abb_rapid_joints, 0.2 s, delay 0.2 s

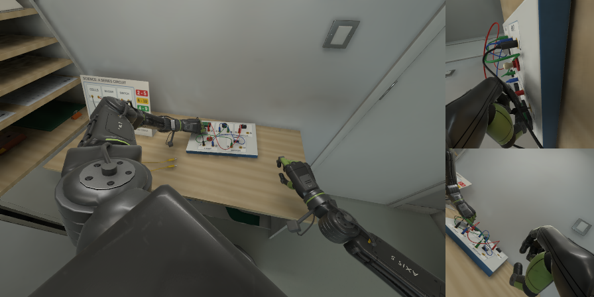R joints 55 37 -89 115 -29 -22 86, 431 77 177, 40 59 -70, 35 60 72, 9, tips 18 30 106, 18 64 107, 6 43 74, -10 40 66, -21 39 60. L joints 64 70 -119 54 45 47 -23, 507 570 49, 82 26 -52, -33 94 -5, 0, tips 15 -36 106, 19 -56 108, 7 -45 63, -10 -43 57, -22 -41 51. Torso joints 434. Base. Head 40 50. Camera 81 50 639, 49 41 -77, 64 -77 0
T_ROB_R: MoveAbsJ [54.9,36.6,-88.6,114.7,-29.0,-21.9,85.7], vmax, fine, tool0;
T_ROB_R: g_MoveTo 8.9;
T_ROB_R: Set_thumb [17.6,30.0,105.9];
T_ROB_R: Set_index [18.1,64.4,107.2];
T_ROB_R: Set_middle [6.2,43.4,74.0];
T_ROB_R: Set_ring [-10.0,40.2,66.4];
T_ROB_R: Set_little [-21.1,39.2,60.0];
T_ROB_L: MoveAbsJ [63.6,70.2,-119.4,54.4,45.3,47.1,-23.1], vmax, fine, tool0;
T_ROB_L: g_MoveTo 0.0;
T_ROB_L: Set_thumb [15.2,-35.8,105.8];
T_ROB_L: Set_index [18.8,-55.9,107.5];
T_ROB_L: Set_middle [6.8,-44.9,63.1];
T_ROB_L: Set_ring [-10.4,-42.6,56.5];
T_ROB_L: Set_little [-22.0,-41.4,51.2];
Set_torso [434.4];
Set_base [0.0,0.0,0.0];
Set_head [39.8,50.1];

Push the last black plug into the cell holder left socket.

T_ROB_R: MoveAbsJ [55.1,36.3,-88.7,114.5,-28.8,-21.9,85.6], vmax, fine, tool0;
T_ROB_R: g_MoveTo 9.1;
T_ROB_R: Set_thumb [17.7,29.8,106.0];
T_ROB_R: Set_index [18.1,64.5,107.3];
T_ROB_R: Set_middle [6.2,43.4,74.2];
T_ROB_R: Set_little [-20.9,39.2,60.1];
T_ROB_L: MoveAbsJ [60.7,68.0,-119.1,50.7,46.7,48.9,-23.2], vmax, fine, tool0;
T_ROB_L: g_MoveTo 0.5;
T_ROB_L: Set_thumb [19.9,-54.1,95.0];
T_ROB_L: Set_index [22.3,-39.0,96.0];
T_ROB_L: Set_middle [6.8,-44.9,63.0];
T_ROB_L: Set_ring [-10.5,-42.7,56.3];
T_ROB_L: Set_little [-21.1,-41.7,52.0];
